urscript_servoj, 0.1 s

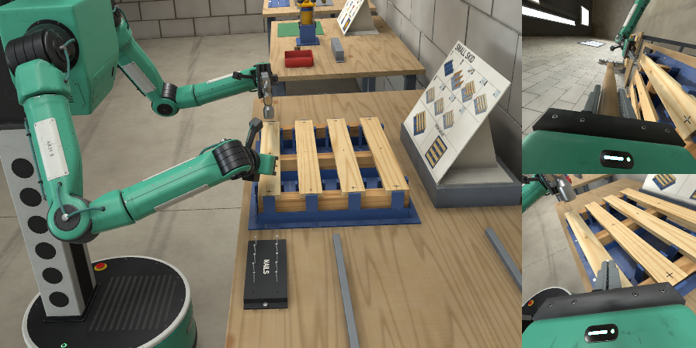R joints 15 36 -9 101 -92 67 -55, 600 -239 130, 36 81 -47, 91 -41 0, 2. L joints 20 23 -8 90 120 -75 15, 592 157 218, 8 -99 14, 1 -14 -99, 32. Torso joints 644. Base. Camera 647 -1528 749, -5 89 -45, 100 2 -6
servoj([0.2550, 0.6279, -0.1593, 1.7557, -1.6111, 1.1776, -0.9524]) # right
rq_move(251) # right
servoj([0.3449, 0.4061, -0.1482, 1.5713, 2.1005, -1.3146, 0.2541]) # left
rq_move(181) # left
set_torso([0.644])
set_base([0.000, 0.000, 0.0000])

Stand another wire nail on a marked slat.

servoj([0.2999, 0.5680, -0.2400, 1.7701, -1.6587, 1.1769, -0.9259]) # right
rq_move(244) # right
servoj([0.3399, 0.3944, -0.1394, 1.5653, 2.1166, -1.3174, 0.2432]) # left
rq_move(204) # left
set_base([0.000, 0.000, 0.0001])
